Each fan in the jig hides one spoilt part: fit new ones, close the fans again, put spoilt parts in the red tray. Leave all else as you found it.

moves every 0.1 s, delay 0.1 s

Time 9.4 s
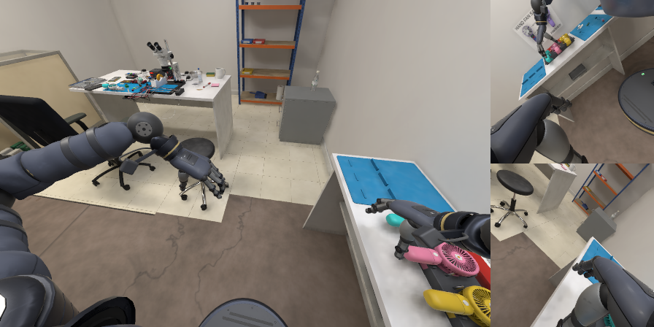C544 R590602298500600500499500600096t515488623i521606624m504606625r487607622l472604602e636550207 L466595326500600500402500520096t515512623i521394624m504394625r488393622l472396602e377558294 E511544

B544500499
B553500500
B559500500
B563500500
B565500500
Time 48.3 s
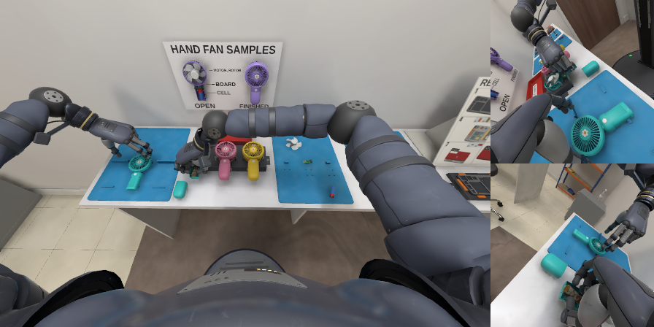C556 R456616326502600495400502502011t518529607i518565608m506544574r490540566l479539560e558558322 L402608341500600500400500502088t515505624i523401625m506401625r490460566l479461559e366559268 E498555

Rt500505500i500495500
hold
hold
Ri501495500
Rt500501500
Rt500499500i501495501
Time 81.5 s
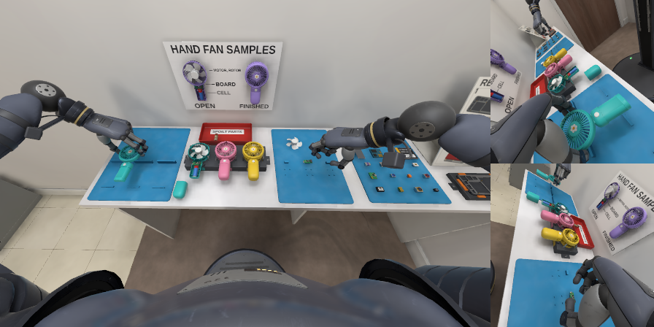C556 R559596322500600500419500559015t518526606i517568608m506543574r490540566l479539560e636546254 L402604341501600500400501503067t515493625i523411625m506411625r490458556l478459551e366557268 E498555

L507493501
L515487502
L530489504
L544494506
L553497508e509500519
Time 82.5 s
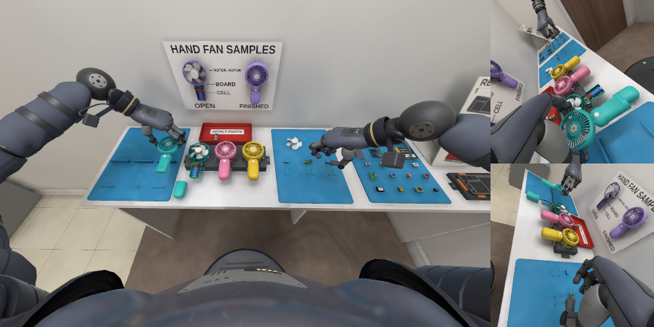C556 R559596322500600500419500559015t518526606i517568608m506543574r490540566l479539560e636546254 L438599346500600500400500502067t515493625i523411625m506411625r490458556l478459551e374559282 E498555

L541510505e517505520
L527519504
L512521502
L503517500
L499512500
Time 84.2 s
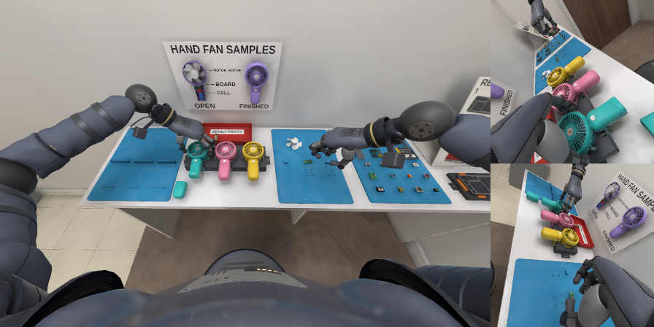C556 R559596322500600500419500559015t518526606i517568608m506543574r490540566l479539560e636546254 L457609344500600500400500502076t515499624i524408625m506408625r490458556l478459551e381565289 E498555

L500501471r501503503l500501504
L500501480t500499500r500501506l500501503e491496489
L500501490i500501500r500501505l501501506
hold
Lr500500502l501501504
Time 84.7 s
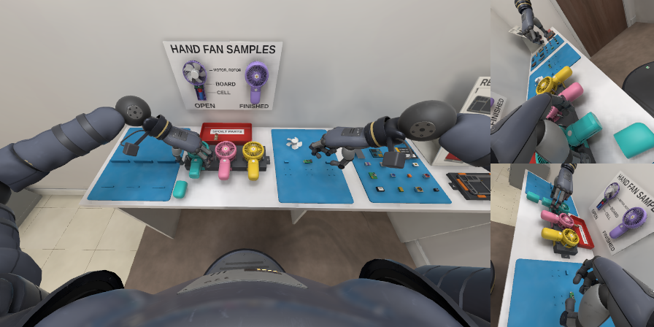C556 R559595322500600500419500559015t518526606i517568608m506543574r490540566l479539560e636546254 L456609332500600500400500503076t515498624i524408625m506408625r490460562l478460556e375563282 E498555

Lr500500502
L500501499t500495500i500506500m500504500r500500503
L500504496t500494500m500505500l500500501
L500508493t500494500i500506500m500505500
L500509493t500495500i500506500m500505500
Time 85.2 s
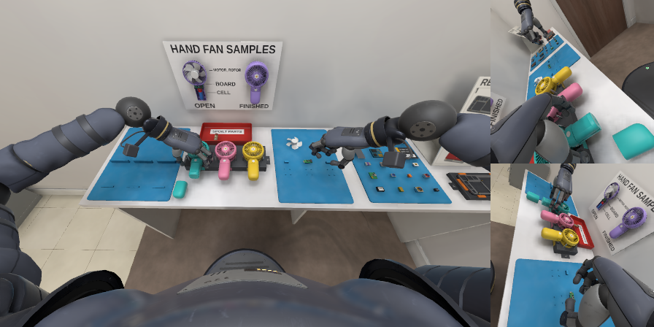C556 R559595322500600500419500559015t518526606i517568608m506543574r490540566l479539560e636546254 L457610331500600500400500503068t515495624i524413625m506411625r490460565l479461559e375563282 E498555

L500509493t500495500i500506500m500505500
Lt500495500i500505500m500505500
Lt500495500i500505500m500505500
Lt500496500i500505500m500505500
L500500500t500496500i500505500m500505500
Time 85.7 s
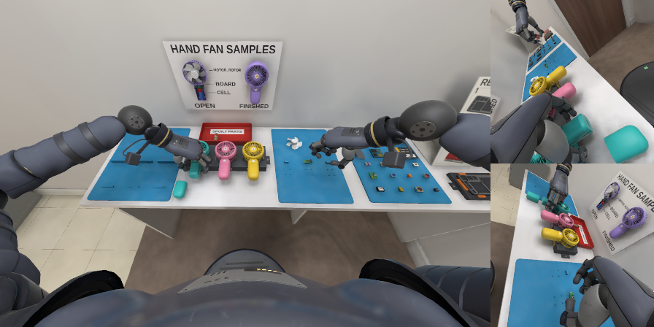C556 R559595322500600500419500559015t518526606i517568608m506543574r490540566l479539560e636546254 L457613329500600500400500503051t515487624i524422625m506419625r490460566l478461560e374565280 E498555

Lt500496500i500504500m500505500
Lt500496500i500504500m500505500
Lt500496500i500504500m500505500
Lt500496500i500504500m500505500
Lt500496500i500504500m500505500
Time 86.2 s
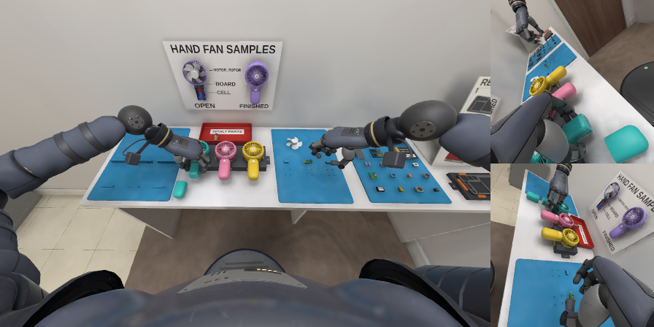C556 R559595322500600500419500559015t518526606i517568608m506543574r490540566l479539560e636546254 L457613329500600500400500503039t515481624i524428625m506427625r490460566l478461560e374565280 E498555

Lt500496500i500504500m500505500
Lt500496500i500504500m500505500
Lt500496500i500499500m500505500
Lt500498500i500501500m500501500
Lt500491498i499504499m500504498r500500499l501500498
Lt501485496i499508498m500507497r500500497l501500497
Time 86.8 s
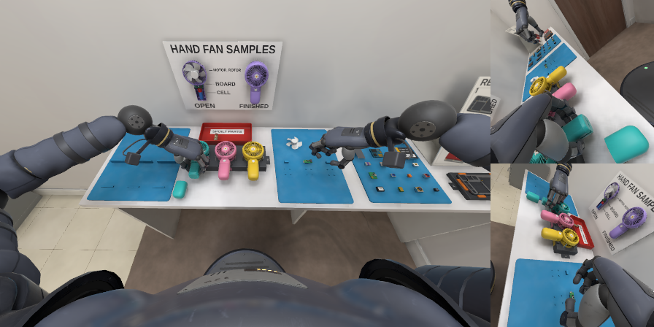C556 R559595322500600500419500559015t518526606i517568608m506543574r490540566l479539560e636546254 L457613329500600500400500503031t515477624i524431625m506432626r490460566l478461560e374565280 E498555

Lt501483496i499508498m500508497
Li499509498m500509497r500500497l501500497
Lt501484496r500500497
Ll501500498
Lm499509497r500500497l500500498
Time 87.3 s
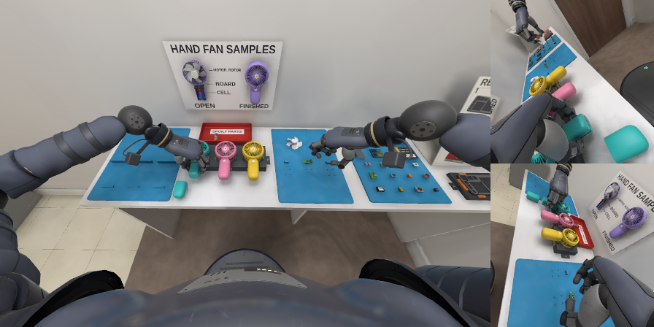C556 R559595322500600500419500559015t518526606i517568608m506543574r490540566l479539560e636546254 L457613329500600500400500503028t515476624i523432625m507432625r490460561l479461555e374565280 E498555

Lt501488498i500506499m499507498
L500500500t500496499i500502499m500502499r500499500l500500501
Lt500501500i500499500m501499500r500500502
Lt500502500i500498500m501498500
L500498500t500503500i500497500m500497500
L500489500
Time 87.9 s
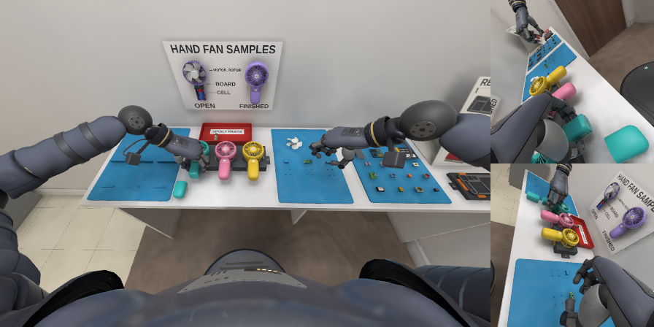C556 R559595322500600500419500559015t518526606i517568608m506543574r490540566l479539560e636546254 L457613329500600500400500503033t515478624i524430625m507430625r490460561l479461556e374565280 E498555

L500479503
L500474517t501500500i500499500m500498500r500500502l500500502
L501476530t500499500i500499500
L501490529t499500500r500500502
L500505521t499500500i500499500r500500502l500500502
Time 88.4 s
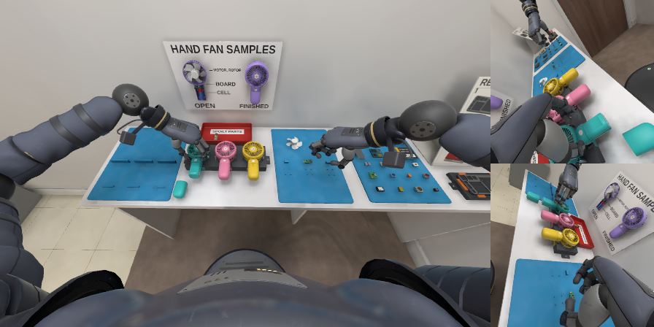C556 R559595322500600500419500559015t518526606i517568608m506543574r490540566l479539560e636546254 L457603337500600500400500503036t515479624i524428625m507427625r490460563l479461557e377562285 E498555

L499513510
L500513502r500500502l500500502
L499514500e500501499
L499518500t501500500m499499501r500499501
L498518500
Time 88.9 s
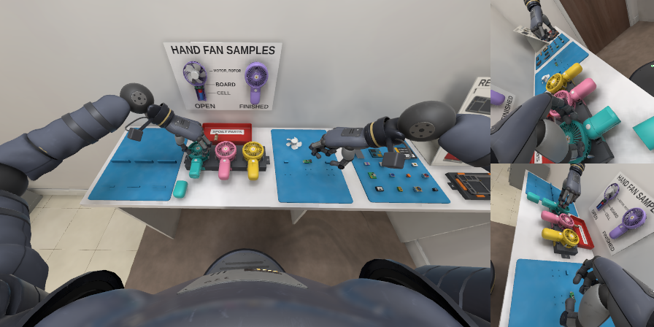C555 R559596323500600500419500559015t518526606i517568608m506543574r490540566l479539560e636546255 L457606342500600501400500503038t514480624i524427625m507428624r490460565l478461560e379564289 E498555

Lt501495500i500502500m499500501
Lt502488499i499505499m500503500r500500498l501500497
Lt502482497i499508499m500506499r500500497
L498516501l501500498
L499507500t501489498i500501500m500502500r500500499
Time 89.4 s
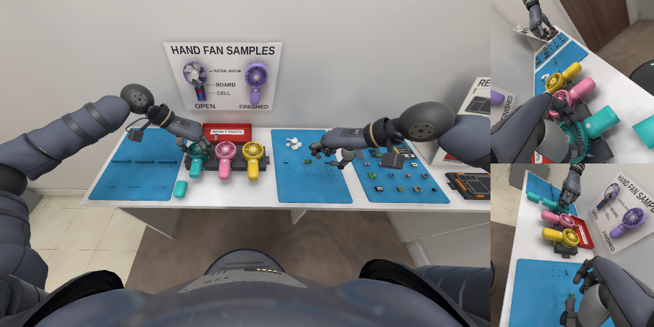C555 R559596323500600500419500559015t518526606i517568608m506543574r490540566l479539560e636546255 L457607342499600502400499502030t515478623i523432625m506433623r491460563l479461557e379563289 E498555

L499498497t501500500i500494500m500493501r499500502l500500502
L494493484t501509501i501490501m500488502
L486490467t500513502i501490501r500500502
L480493454r500500501l500500501
L478498451i500498500r500500501
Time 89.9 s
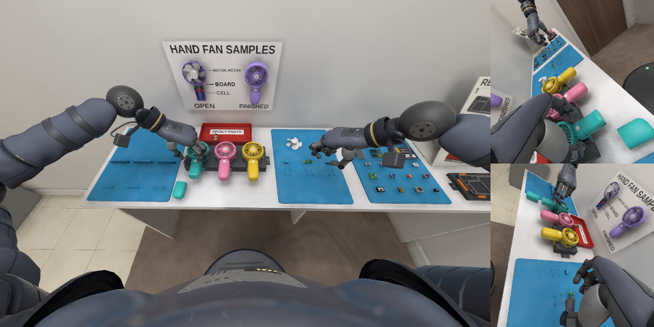C556 R559596322500600500419500559015t518526606i517568608m506543574r490540566l479539560e636546254 L451603329500600500400500503047t515484624i524422626m506422625r490460565l479461559e372561278 E498555

L480506455
R500501501 L484512461
L490516475
L495517489
L499512498
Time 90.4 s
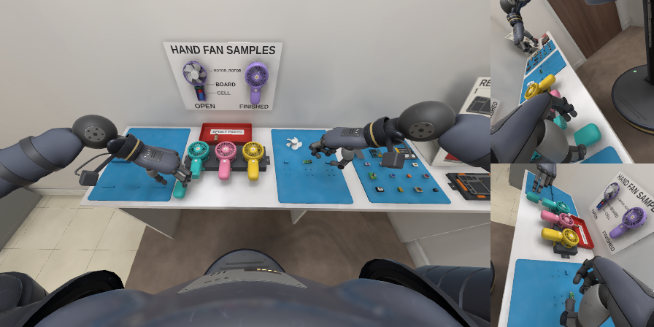C556 R559596323500600500419500559015t518526606i517568608m506543574r490540566l479539560e636546255 L444609313500600500400500503048t515485624i524422625m506422625r490460566l479461560e364558262 E498555

L500505501
hold
hold
L500506500500501500500
L500513502500502500500
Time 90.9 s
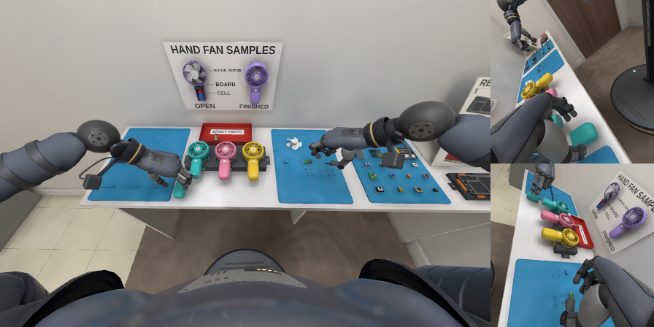C556 R559596322500600500419500559015t518526606i517568608m506543574r490540566l479539560e636546254 L444612313500600500400500503048t515485624i524422625m506422625r490460566l479461560e364559262 E498555

L501518502500502500500
L501520501500502500500e502502505
L500518500e501501503
L500513500e501504501
L500507499
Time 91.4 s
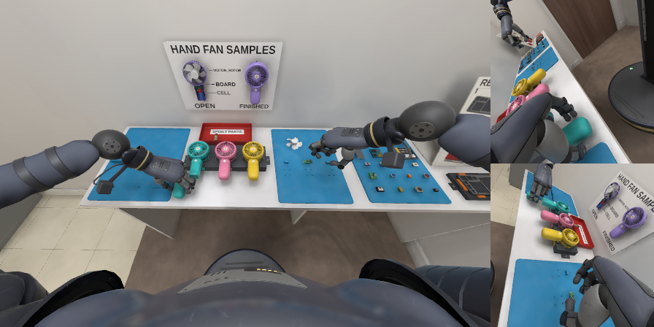C556 R559596322500600500419500559015t518526606i517568608m506543574r490540566l479539560e636546254 L444620313500600500400500506048t515485624i524422625m506422625r490460566l479461560e365560263 E498555

hold
hold
L500500500t500495500i500504500m500504500
Lt500494500i500505500m500505500
Li500505500m500505500
Lt500495500i500505500m500505500
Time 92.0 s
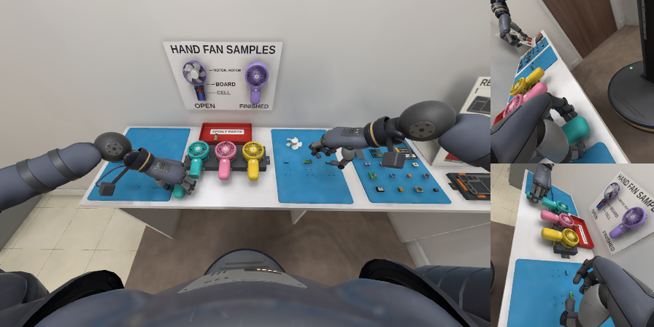C556 R559596322500600500419500559015t518526606i517568608m506543574r490540566l479539560e636546254 L444621313500600500400500506042t515482624i524425626m506425625r490460566l479461560e365561263 E498555

Lt500496500i500505500m500505500
Lt500496500i500505500m500505500
Lt500493499m500503499
Lt502477493i499510497m500509496r500500498l500500498
Lt504462485i498517494m499516493r500500497l501500497
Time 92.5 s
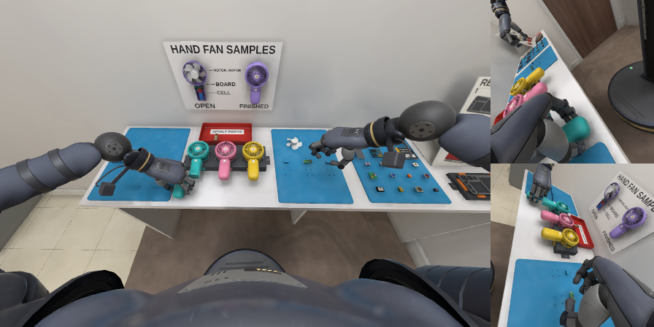C556 R559596322500600500419500559015t518526606i517568608m506543574r490540566l479539560e636546254 L444621313500600500400500506034t515479625i524430626m506430625r490460566l479461559e365561263 E498555

Lt505459483i497520493m499519492
Li497522493m499521492r500500497l501499497
Lr500500497
Ll500500498
Lt504460483r500500497l500500498
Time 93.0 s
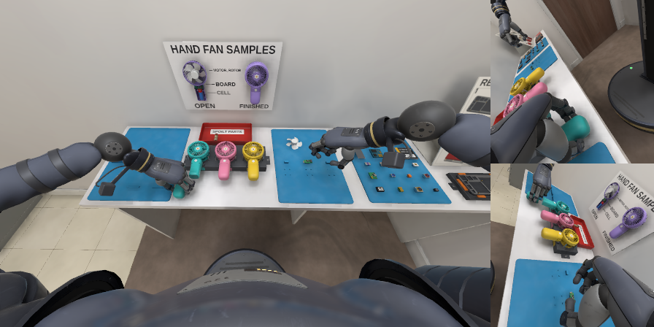C556 R559596322500600500419500559015t518526606i517568608m506543574r490540566l479539560e636546254 L444621313500600500400500506031t515476624i524430625m507430625r490460562l479460555e365561263 E498555

hold
L500498500r500499497l500499498
L500491500
L502485500501500500500
L511487499506499500500r500499499l500499498
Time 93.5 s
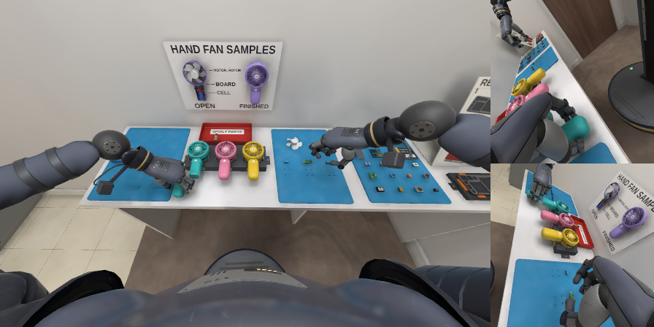C556 R559596322500600500419500559015t518526606i517568608m506543574r490540566l479539560e636546254 L444619313500600500400500506031t515476624i524430625m507430625r490459558l478459553e365561263 E498555

L519492497511498500500
L522497496513498500500
L521500496513499500500r499499499
L517501497510499499500
L511501498507499499500
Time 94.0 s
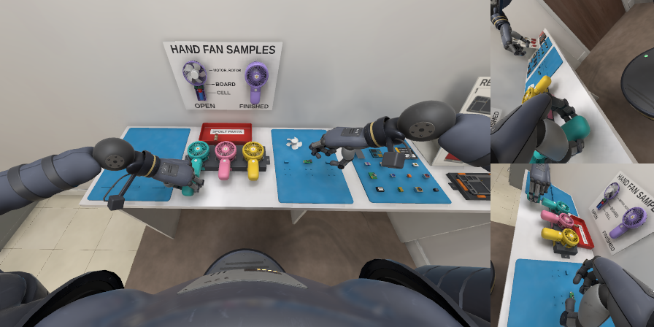C556 R559596322500600500419500559015t518526606i517568608m506543574r490540566l479539560e636546254 L455616312500598521400499503031t515476624i524430625m507430625r490458556l478458551e365561263 E498555

L506500499
hold
hold
hold
L499500503
L499500505
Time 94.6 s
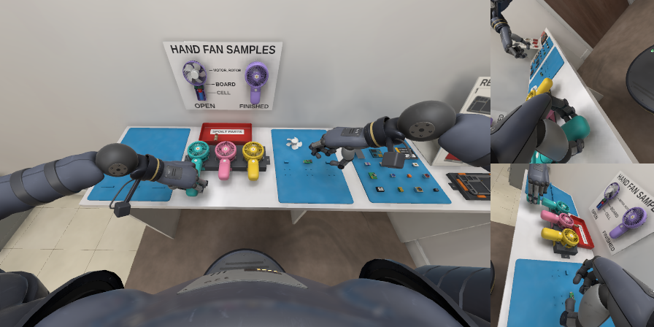C556 R559596322500600500419500559015t518526606i517568608m506543574r490540566l479539560e636546254 L456616312500597524400500502031t515476624i524430625m507430625r490458556l478458551e365562263 E498555

L500500505500501500500
L500500505
L500498505498500500500
L500497504495500500500
L500497503493500500500
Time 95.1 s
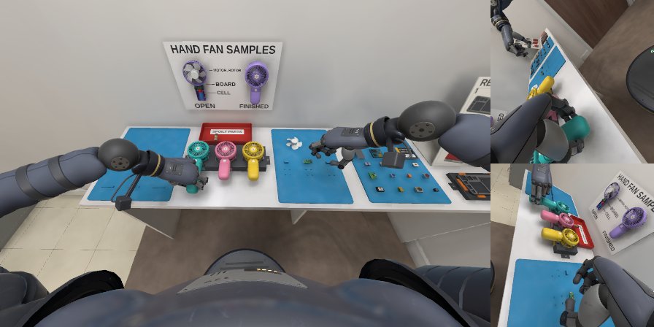C556 R559596322500600500419500559015t518526606i517568608m506543574r490540566l479539560e636546254 L456616315500598522400500503031t515476624i524430625m507430625r490458556l478458551e366562265 E498555

L500497503492500500500
L500496504490500500500
L500497506488500501500
L500498509490500501500
L500499512494500500500
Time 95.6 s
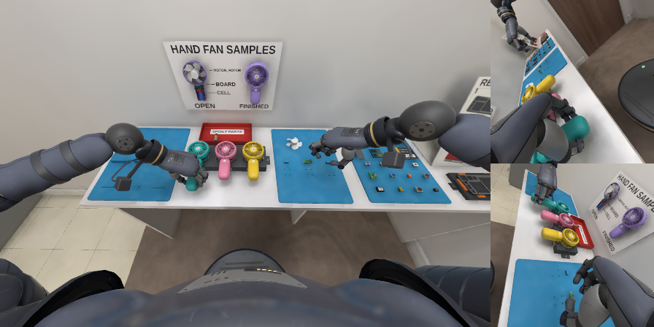C556 R559596322500600500419500559015t518526606i517568608m506543574r490540566l479539560e636546254 L456614317500600504400499503031t515476624i524430625m507430625r490458556l478458551e369563271 E498555

L500499516497500500500
L501500519e507500514
L501502519
L500503517
L500502510
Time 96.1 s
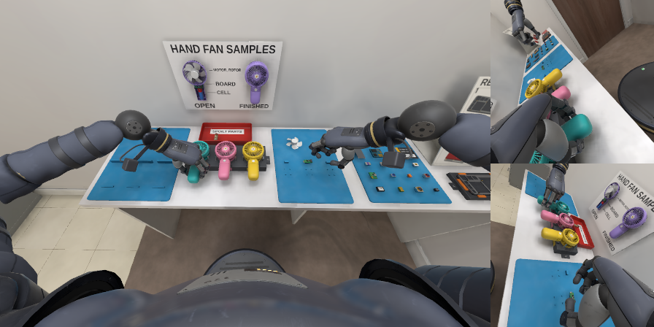C556 R559596322500600500419500559015t518526606i517568608m506543574r490540566l479539560e636546254 L456614325499600500400500503031t515476624i524430625m507430625r490458556l478458551e372564278 E498555

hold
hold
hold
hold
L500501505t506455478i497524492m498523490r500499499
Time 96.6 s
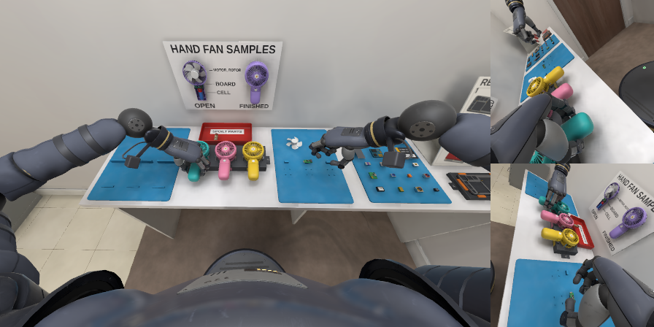C556 R559595322500600500419500559015t518526606i517568608m506543574r490540566l479539560e636546254 L456614327499600500400499503031t515476624i524430625m507430625r490458556l478458551e373565279 E498555

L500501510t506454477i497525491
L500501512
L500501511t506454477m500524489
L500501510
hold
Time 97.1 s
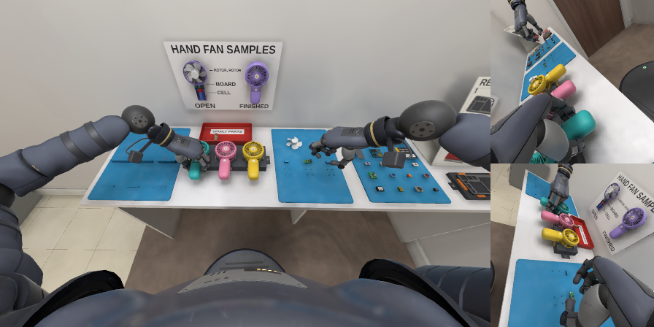C555 R559595323500600500419500559015t518526606i517568608m506543574r490540566l479539560e636546255 L457615331499600499400500504031t517476624i524430625m505430625r490457556l478458551e375566282 E498555

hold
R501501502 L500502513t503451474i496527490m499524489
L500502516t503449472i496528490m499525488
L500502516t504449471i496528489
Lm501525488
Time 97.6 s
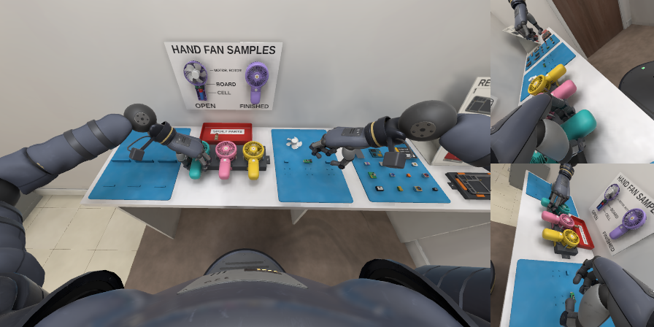C555 R559595323500600500419500559015t518526606i517568608m506543574r490540566l479539560e636546256 L457615333499600498400499505030t519476624i524430625m503431625r490457556l478458551e377566285 E498555

hold
hold
L500501507t499459482i498522493m497520492
L500501503t498485496i499508498m497507498
L500501501t499501500i500499500m499500500
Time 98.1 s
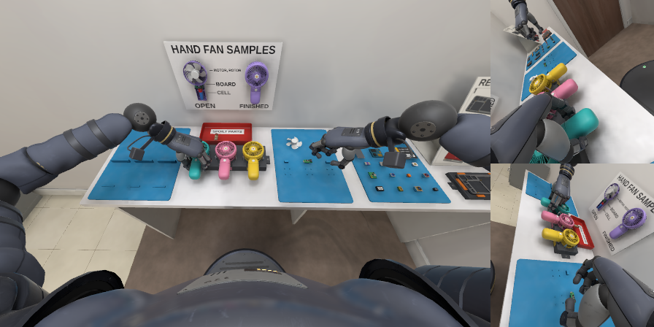C555 R559595323500600500419500559015t518526606i517568608m506543574r490540566l479539560e636546255 L457615333499600499400499505031t523476624i524430625m508431625r490457556l478458551e376566284 E498555

R500501502 L500500500t499502500i499497500m500498500
R499500501 L499499500t499502500i499496500m500497500
L500497500t499502500i500496500m500496500
L500491502t496509500i500492500m499490500r500502504l500501504
L502483504t495507500i500496500m499492500r500501504l500501503
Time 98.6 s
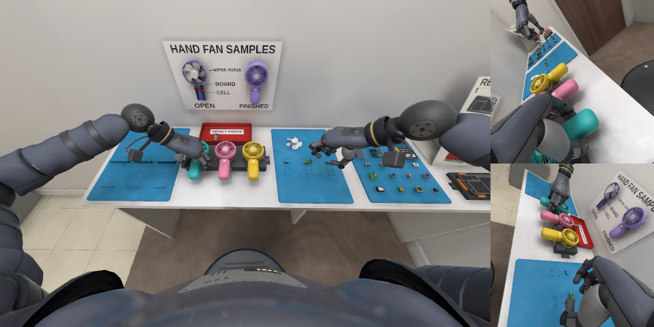C556 R559595322500600500419500559015t518526606i517568608m506543574r490540566l479539560e636546254 L457613332500600500400500503042t522482624i524424625m508425625r490458556l478459551e376565282 E498555

L508477504t495504500m499497500r500502507l501502506
L516475502t496500500l501501503
L529482495r500500504e510493516
L540493488t498499500r500500502l500500502
L544500484r500500502
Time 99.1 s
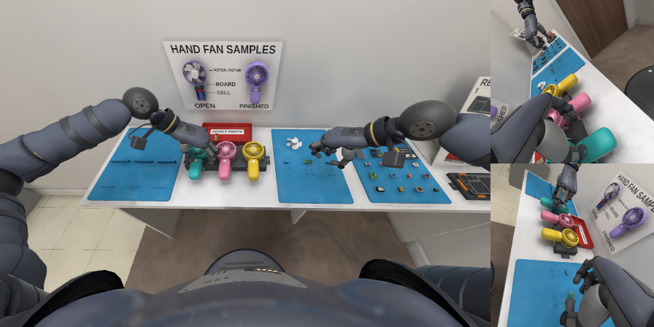C556 R559596322500600500419500559015t518526606i517568608m506543574r490540566l479539560e636546254 L466604331499600500400499503049t516486624i523422625m507421625r490459563l478460556e379563287 E498555

L542503485r500500502
L529512490r500500502l501500502
R500500500 L515521495
L505522497
L501518499
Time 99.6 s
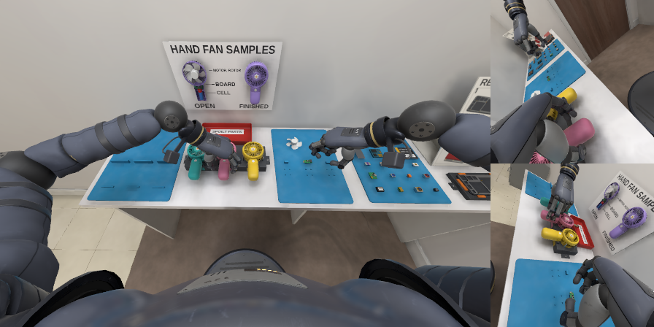C556 R559596322500600500419500559015t518526606i517568608m506543574r490540566l479539560e636546254 L481610326499600500400499503049t515485624i523422625m507421625r490459566l479461559e387566295 E498555

L500510500
hold
hold
hold
Lt500496500i500504500m500504500
Lt500495500i500505500
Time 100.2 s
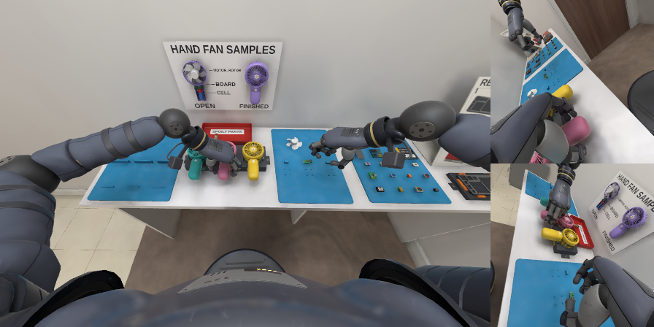C556 R559596322500600500419500559015t518526606i517568608m506543574r490540566l479539560e636546254 L482614326499600500400499503047t515484624i523423625m507422625r490459566l479461560e387569294 E498555

Lt500495500i500505500m500504500
Lt500496500i500505500m500504500
Lt500496500i500505500m500504500
Lt500496500i500505500m500504500
Lt500501500i500499500m500504500
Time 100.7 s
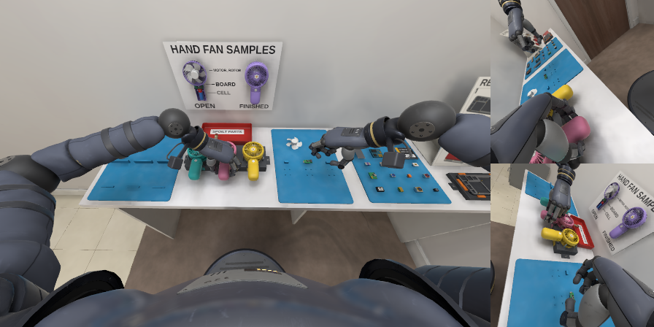C556 R559596322500600500419500559015t518526606i517568608m506543574r490540566l479539560e636546254 L481614326500600500400500503035t515479625i524429626m507429625r490459566l479461560e387569294 E498555

Lt500499500i500501500m499500500
Lt501484496i499508498m499506498r500500498l500500499
Lt503468490i498517496m499513495r500500497l500500497
Lt504458483i498522493m500519492
Lr500500497l501500497
Li498522493m499519492r500500497l501499498
Li497522493l501499498
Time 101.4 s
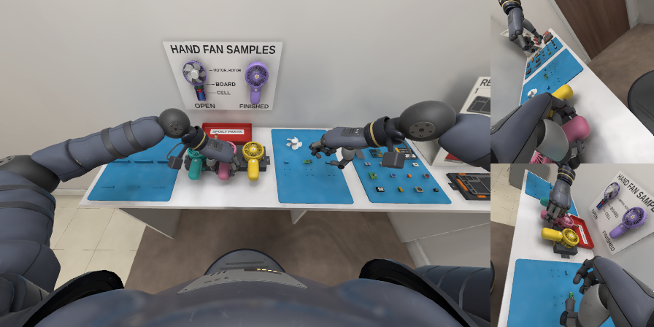C556 R559596322500600500419500559015t518526606i517568608m506543574r490540566l479539560e636546254 L481614326500600500400500503031t515476624i524430625m507430625r490459562l479460556e387569294 E498555

L500500499500500500500r500500497l500500498
L500500499
L500500495r500499497l500500498
L500500489
L500500482e494497495
L499500475t506460483r500499498l500499498
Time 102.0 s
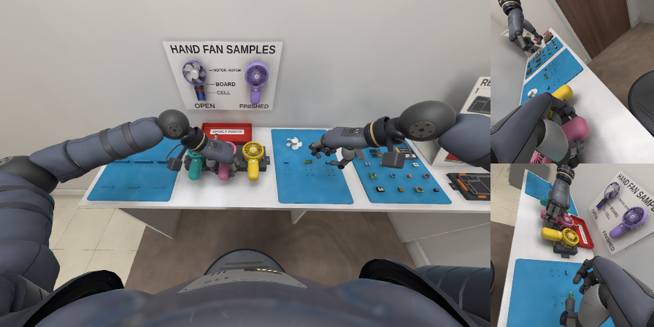C556 R559596322500600500419500559015t518526606i517568608m506543574r490540566l479539560e636546254 L481614323500600500400500503031t514476624i524431625m505430625r490459558l479460553e385568292 E498555

L493500473
L486503473
L474509483i497523492m500521492r500499499l500499500
L467513494
L476515499
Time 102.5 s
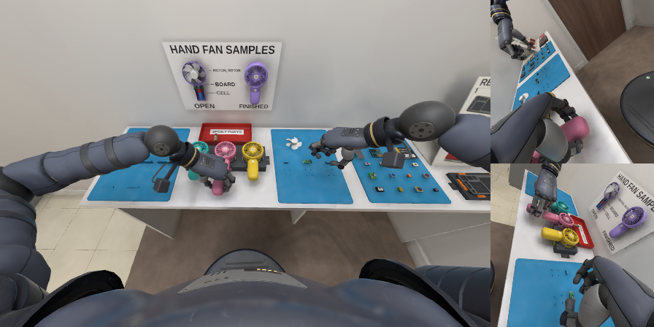C556 R559596322500600500419500559015t518526606i517568608m506543574r490540566l479539560e636546254 L475616312499600500400499503031t513476624i524430625m506429625r490458556l478459551e378568285 E498555

L490515501
L499510501
Lt508460483
hold
L499500500
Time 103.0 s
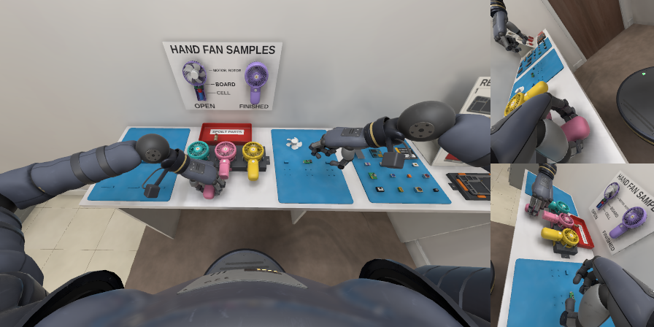C556 R559596322500600500419500559015t518526606i517568608m506543574r490540566l479539560e636546254 L469621312500600500400500503031t515476624i524430625m507430625r490457556l478458551e375569280 E498555

Lt504469489i498517495m499515494
L500501500t500489498i499506499m499505499
Lt499500500i500499500m500499500
Lt499502500i500498500m500497500
R500500500 L500500500t499502500i500497500m501496500
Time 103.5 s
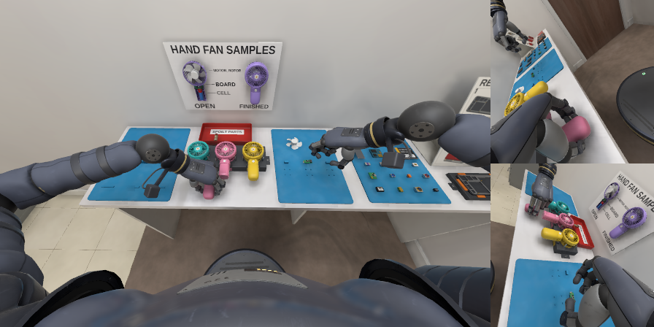C556 R559596322500600500419500559015t518526606i517568608m506543574r490540566l479539560e636546254 L469621312500600500400500503035t516479625i524429626m507429625r490457556l478458551e375569280 E498555

L500497500t499503499i500496500m500496500
L500494500t499512499i500488499m500489500r500501502l501502502
L500488500t500518500i500482500m499482500r500502506l500501503
L500482500t500523500i500477500m499476500r500501504l501502506
L501472501t500516500i500485500m499484500r500501503
